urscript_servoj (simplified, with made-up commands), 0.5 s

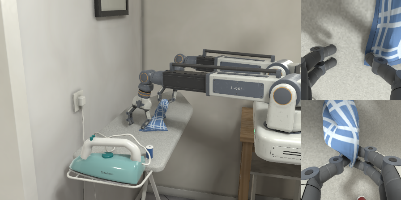R joints 20 91 85 22 -78 -24, 607 -277 952, 33 27 -90, 94 -2 34, 0, tips 0 -7 143, 12 10 146, -12 9 146. L joints -21 87 193 -4 -74 13, 682 -55 905, 24 -3 -97, -96 13 -24, 45, tips 0 31 145, 12 -30 146, -12 -30 146. Torso joints 659. Camera 209 1355 1451, 27 -92 -28, -96 -28 0
right: servoj([0.3480, 1.5802, 0.085, 0.3847, -1.3573, -0.4183])
right: rq_move(255)
right: set_thumb([0.000, -0.007, 0.143])
right: set_index([0.012, 0.010, 0.146])
right: set_middle([-0.012, 0.009, 0.146])
left: servoj([-0.3629, 1.5267, 0.193, -0.0618, -1.2874, 0.2355])
left: rq_move(165)
left: set_thumb([0.000, 0.031, 0.145])
left: set_index([0.012, -0.030, 0.146])
left: set_middle([-0.012, -0.030, 0.146])
set_torso([0.659])

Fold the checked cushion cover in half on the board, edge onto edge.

right: servoj([0.3706, 1.5206, 0.066, 0.3940, -1.3098, -0.4629])
right: set_thumb([0.000, 0.002, 0.138])
right: set_index([0.012, 0.000, 0.142])
right: set_middle([-0.012, 0.000, 0.142])
left: servoj([-0.3630, 1.5239, 0.192, -0.0637, -1.2810, 0.2341])
left: rq_move(159)
left: set_thumb([0.000, 0.035, 0.146])
left: set_middle([-0.012, -0.031, 0.146])
